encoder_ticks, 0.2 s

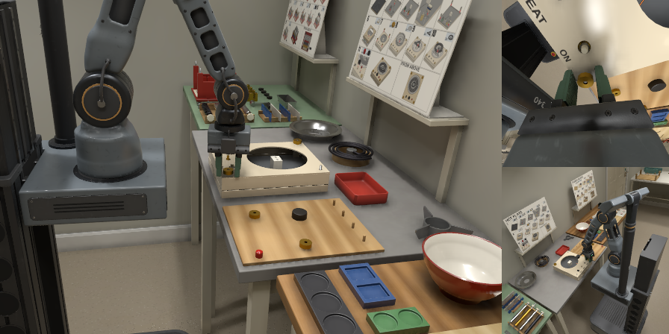R joints 0 11 145 0 25 -79, 326 1 72, 0 0 -100, 98 -19 0, 31. Torso joints 547. Base. Camera 178 -964 501, 19 90 -40, 98 -19 5
2046,2170,3695,2049,2329,1150,31,547,0,0,2048

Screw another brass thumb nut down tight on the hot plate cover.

2046,2171,3695,2049,2328,895,1,547,0,0,2048
